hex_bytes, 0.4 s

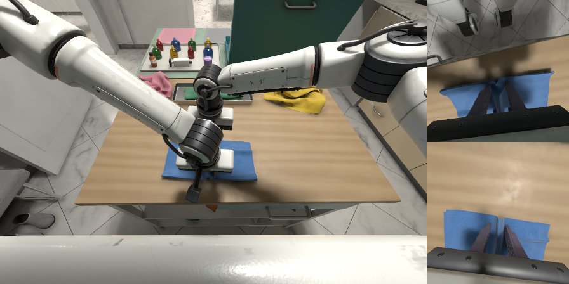R -9 475 319, 0 100 1, 100 0 -7, 39. L -16 473 211, 2 98 21, -100 0 7, 40. Base. Head 0 55. Camera 1310, 0 82 57, 100 0 0

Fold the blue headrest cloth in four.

7FD7F98008027F9800C577FF7FF801800800800C35800800800800800
